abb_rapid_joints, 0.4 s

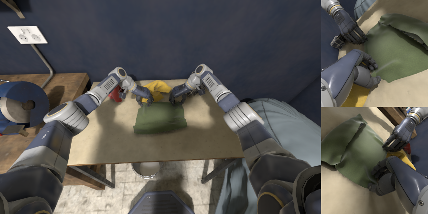R joints 15 68 -55 26 87 -82 -89, 623 -137 815, 0 0 -100, -1 100 0, 25, tips 15 27 124, 21 68 126, 4 66 125, -12 65 122, -28 67 109. L joints 10 71 -73 27 104 -72 -83, 625 62 815, 1 0 -100, -1 100 0, 24, tips 14 -28 125, 21 -65 125, 4 -68 125, -13 -63 122, -28 -67 109. Torso joints 545. Base. Head -3 50. Camera 110 -4 1402, 64 -3 -77, -5 -100 0
T_ROB_R: MoveAbsJ [14.9,68.0,-54.7,25.8,86.7,-81.9,-89.1], vmax, fine, tool0;
T_ROB_R: g_MoveTo 25.3;
T_ROB_R: Set_thumb [15.4,26.9,124.5];
T_ROB_R: Set_index [21.5,68.3,126.1];
T_ROB_R: Set_middle [3.8,66.0,125.0];
T_ROB_R: Set_ring [-12.3,64.8,121.8];
T_ROB_R: Set_little [-27.8,67.0,109.2];
T_ROB_L: MoveAbsJ [9.8,71.4,-73.4,26.9,104.3,-72.2,-82.7], vmax, fine, tool0;
T_ROB_L: g_MoveTo 23.7;
T_ROB_L: Set_thumb [14.5,-28.1,124.6];
T_ROB_L: Set_index [21.4,-65.5,125.3];
T_ROB_L: Set_middle [3.8,-68.0,125.5];
T_ROB_L: Set_ring [-12.7,-62.9,121.9];
T_ROB_L: Set_little [-28.1,-66.8,109.1];
Set_torso [545.5];
Set_base [0.0,0.0,0.0];
Set_head [-3.1,49.9];

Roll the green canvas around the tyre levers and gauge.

T_ROB_R: MoveAbsJ [14.8,67.9,-54.8,25.4,86.5,-81.9,-89.3], vmax, fine, tool0;
T_ROB_R: g_MoveTo 13.8;
T_ROB_R: Set_thumb [15.4,34.3,124.5];
T_ROB_R: Set_index [21.5,66.1,125.1];
T_ROB_R: Set_middle [3.8,57.9,125.1];
T_ROB_R: Set_ring [-12.4,56.8,121.8];
T_ROB_R: Set_little [-27.9,59.0,109.2];
T_ROB_L: MoveAbsJ [9.6,71.2,-73.3,26.1,104.2,-72.2,-83.0], vmax, fine, tool0;
T_ROB_L: g_MoveTo 9.1;
T_ROB_L: Set_thumb [15.3,-36.7,124.7];
T_ROB_L: Set_index [21.1,-57.5,125.4];
T_ROB_L: Set_middle [3.9,-63.6,125.2];
T_ROB_L: Set_ring [-12.7,-53.4,122.0];
T_ROB_L: Set_little [-27.4,-58.8,109.1];
Set_base [0.2,0.0,0.0];
